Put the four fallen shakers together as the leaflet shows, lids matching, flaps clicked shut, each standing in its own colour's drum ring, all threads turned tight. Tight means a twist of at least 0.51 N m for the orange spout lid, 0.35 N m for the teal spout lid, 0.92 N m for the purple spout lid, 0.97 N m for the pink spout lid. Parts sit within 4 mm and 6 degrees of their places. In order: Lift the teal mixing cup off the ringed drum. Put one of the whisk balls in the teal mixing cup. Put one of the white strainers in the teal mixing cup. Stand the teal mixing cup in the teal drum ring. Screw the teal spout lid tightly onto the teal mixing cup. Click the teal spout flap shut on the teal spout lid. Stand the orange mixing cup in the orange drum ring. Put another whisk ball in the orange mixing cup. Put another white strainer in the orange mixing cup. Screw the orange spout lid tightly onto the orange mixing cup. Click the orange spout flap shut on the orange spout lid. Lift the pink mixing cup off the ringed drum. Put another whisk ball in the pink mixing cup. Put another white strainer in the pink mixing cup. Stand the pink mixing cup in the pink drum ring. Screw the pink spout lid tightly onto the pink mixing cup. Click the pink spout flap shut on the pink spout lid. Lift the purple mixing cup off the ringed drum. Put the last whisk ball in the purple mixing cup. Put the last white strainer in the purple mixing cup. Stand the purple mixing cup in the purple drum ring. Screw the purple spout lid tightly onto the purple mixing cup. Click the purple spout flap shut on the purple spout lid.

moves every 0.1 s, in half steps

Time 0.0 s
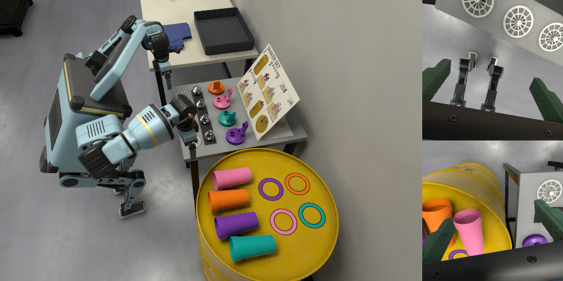C553 R482714402501600500460500592110e419675361 L449722506499600501540501408110e406687566

hold
R500496500 L500496500e504504500
R498484499e506498492 L498484499e512508499
R498468499e511490487 L498468499e514502498
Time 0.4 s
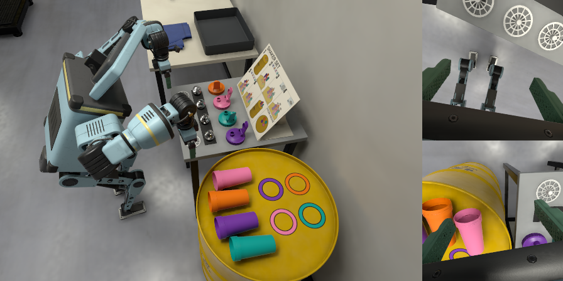C553 R482711402501600501460500592110e419674360 L448719506500600500540501408110e407688566

R498458499e510478489 L500456500e512490495
R500448500501500498500e506468496 L500448500e509482491
R500448500e504466500 L498450499e507478490
R500456500e503466499 L498456499501500498500e504476491
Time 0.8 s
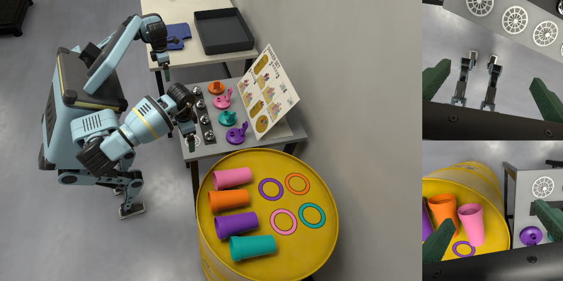C553 R482700402502600501460500592110e421668359 L448708506500600500540501408110e409685564

R500462500e503466499 L500460500e503474495
R500462500e503464499 L500460500e501472494
R500460500e503464499 L500462500e501470494
R500460500e503462499 L500462500e501470494
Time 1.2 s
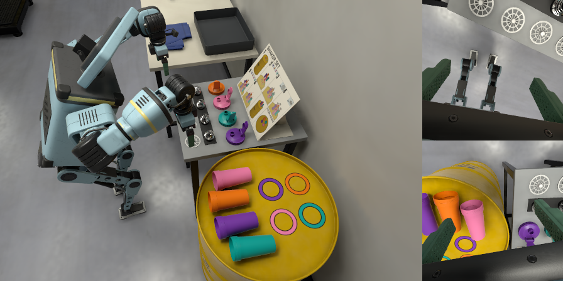C553 R482691402502600501460500592110e421661359 L448699506500600501540501408110e409679563

R500458500e502460501 L500458500e501468494
R500458500e502460501 L500458500e499466493
R502464501e504464500 L502464501e495464496
R502476501e506468496 L502476501499500502500e496468500
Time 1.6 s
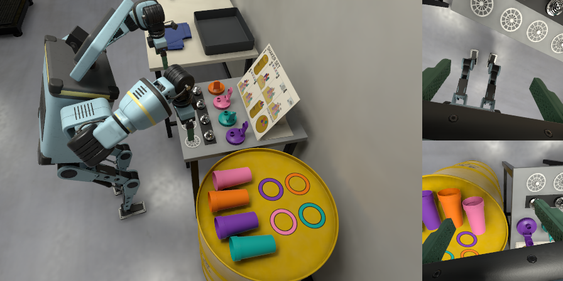C553 R482683402502600501460500592110e422652359 L448691506500600501540501408110e409671562

R502492501499500502500e506482496 L504492502
hold
R502502501
hold
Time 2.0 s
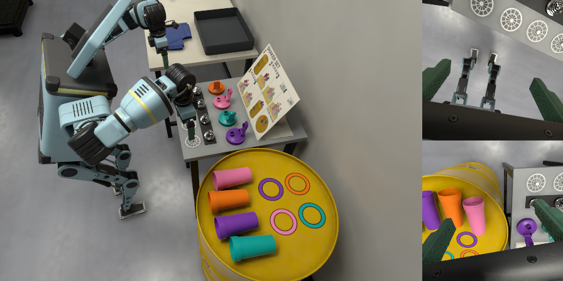C553 R482683402501600500460500592110e423650358 L449691507499600500540501408110e409669562

hold
R514528503504476487500 L494494508501500498500
R531558509508452470500 L488490516e485484517
R543568521510436456500 L483486521502502496500e474472525
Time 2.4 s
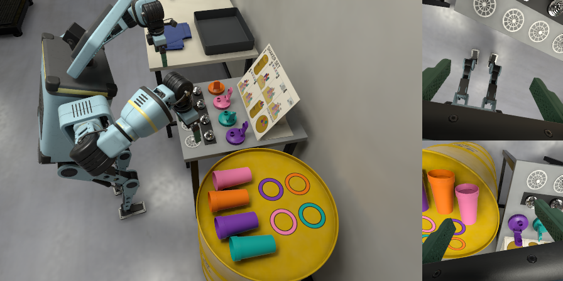C553 R487691403515599506440504580110e423656353 L447689509501600501540501408110e407668564

R547560536512426444500 L480484523e469468527
R545542549513426433500 L479484525502500496500e466468528
R543520557512432426500 L479484525500500496500e464468529
R541492562513442419500 L476486526500502496500e462468528
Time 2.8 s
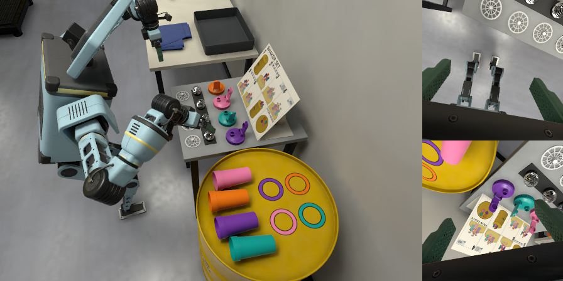C553 R497698414553579531418538542110e425683342 L442686514504600502539500408110e400661570

R536472567513448415500 L476488526e461470525
R532446567511456410500 L475488523501500498500e462472524
R529428563510464407500 L472488524502500496500e466480523
R525412563509472404500 L472490524
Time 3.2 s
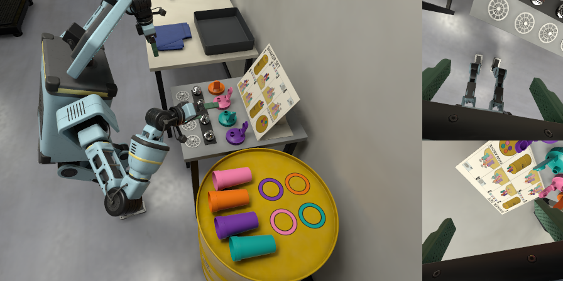C553 R504686428577530556451584524110e430715345 L437684520506600502539500408110e392656576

R522406569509476404500 L475492523501502498500
R518408576507480405500 L480494517
R516416581504482411500e546538547 L489496508
R509446558501488440500
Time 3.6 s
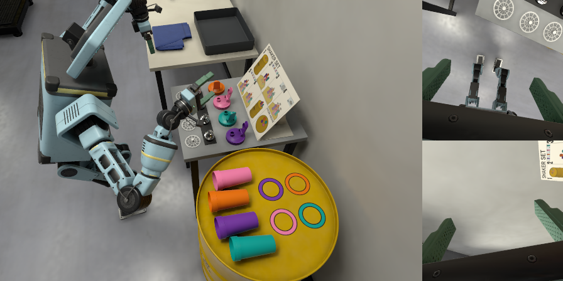C553 R507666445570477568510597523110e437725352 L433683523507600503538500407110e389656580

R506482525501496476500
R504500502
hold
hold
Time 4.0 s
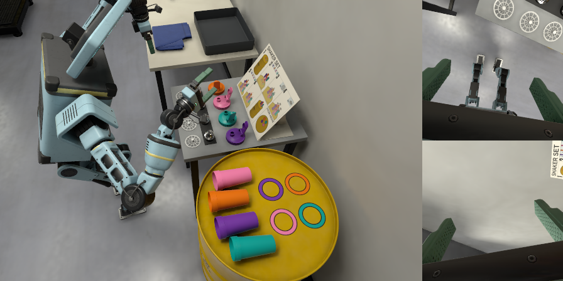C553 R507665446568473568515596523110e439727355 L433683522507600503538500407110e389655579

hold
hold
R503500499
hold
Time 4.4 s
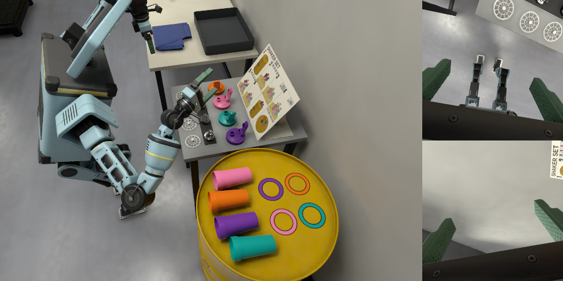C553 R507666446568473568515596523110e439727355 L433683522507600503538500407110e389655579

hold
R494508530484498479500 L498502508
R484516564469498454500 L494504517501500498500
R476518590461498434500 L492508525
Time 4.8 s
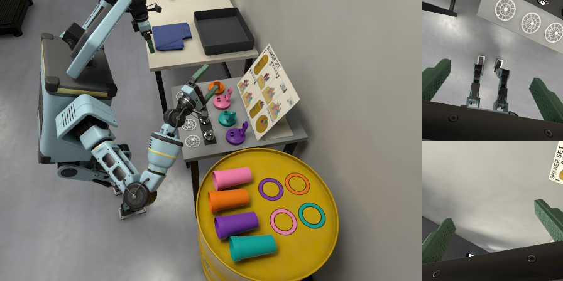C553 R505668455561469573536593509110e441726356 L432683525508600503538500407110e388656581

R468514607458498422500 L489510530
R466504610463496413500 L484510537
R467498604467494408500 L481512539
R476496580471488410500 L480512541501498498500
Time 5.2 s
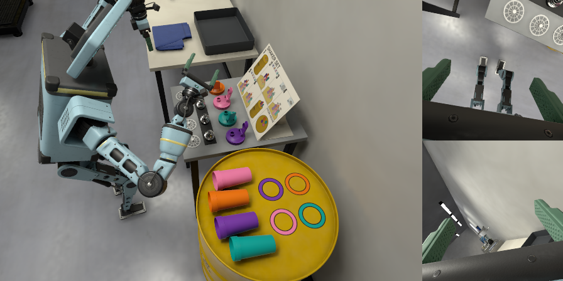C553 R499668478535459584586551490110e451726366 L429686533508600503538500408110e383659587

R486500551470480416500 L478510540e465508530
R485510517464474424500 L474510534
R481522488459472433500 L473508531
R469534473453468437500 L472508531501500498500
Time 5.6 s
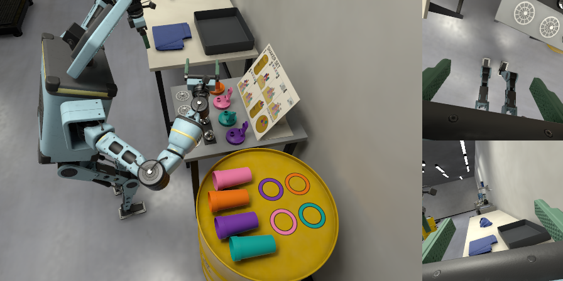C553 R496670481502471596600502499110e455708366 L424688539508600503539500408110e376662594

R449550468444464437500 L467508531
R430558466441462433500 L462506528
R420560467445460431500 L457504524
R415562469448456430500 L454502517503500499500
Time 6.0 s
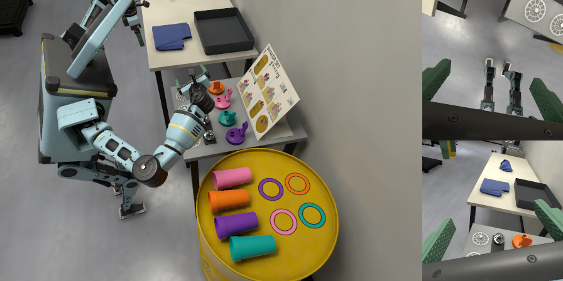C553 R479684473470525592581457539110e454697364 L415689546509599504539500408110e369665600

R418562468448454430500 L454500513
R426560464450454429500 L453498506e463498513
R438556458453452428500 L451496500500500500500
R450550451455450429500e504460515 L452494494
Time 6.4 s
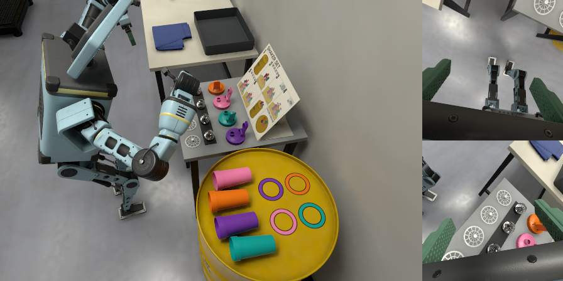C553 R465697465469572562533447578110e455691366 L404689547511599505539500408110e361665603

R465540445454448431500 L453494490501500498500
R478532440451450431500 L457494488
R491522437449452431500 L464494487
R501510440453456437500 L472494489
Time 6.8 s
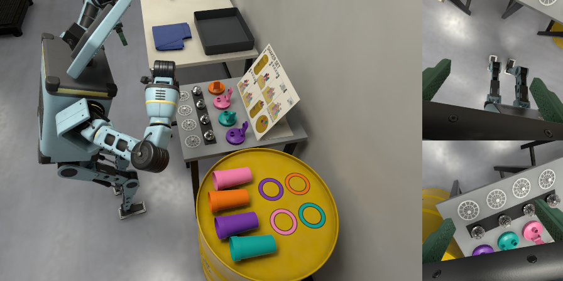C553 R461703454494596528485472595110e456683369 L397688545512599505539501408110e357664603

R505498449459464447500 L478494489
R506494465471476464500 L486496493
R503496484486490484500e498486504
Re497490501
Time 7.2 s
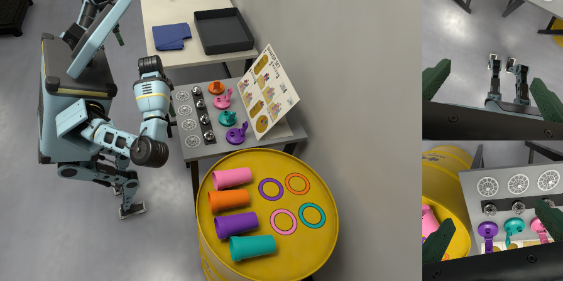C553 R462702446519598507463500593110e456679371 L393687543511599505539501408110e356663603

hold
R499502502
B500499500
B500496499
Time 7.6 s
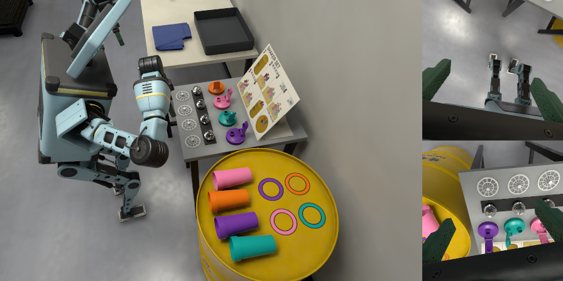C553 R462703446518598507463500593110e456678371 L393687543511599505539500408110e356663603

B500492497
B499488495
B499484494
B499481493
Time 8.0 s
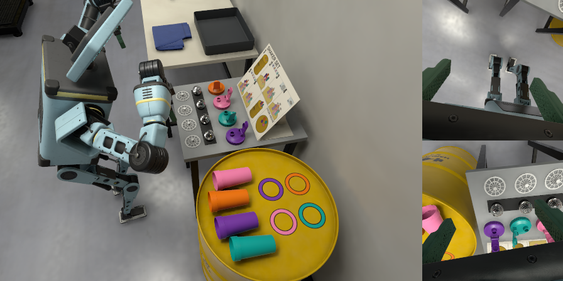C553 R463703439518598507465500594110e456678365 L397687537511599505537500407110e359663598

B498477492
B498474491
B498471490
R501500498 B498469489
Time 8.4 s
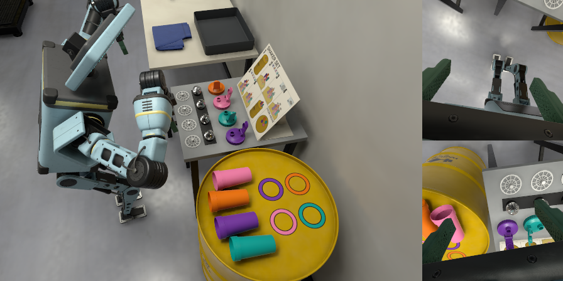C553 R466703426518598506467500594110e457678352 L402687526512599505535500406110e366663588

B498467488
B498465487
B498463486
B497462486
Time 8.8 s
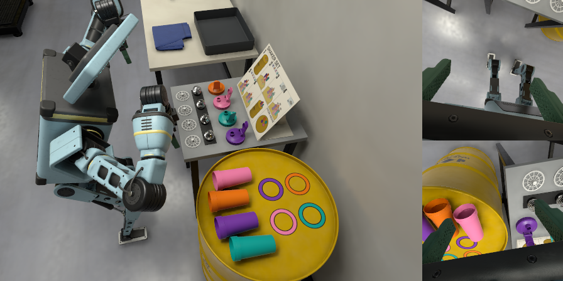C553 R470703405519598506471500596110e458678333 L410687508512599504531500405110e376663572

B497462486
B497462487
B498462487
B498463487
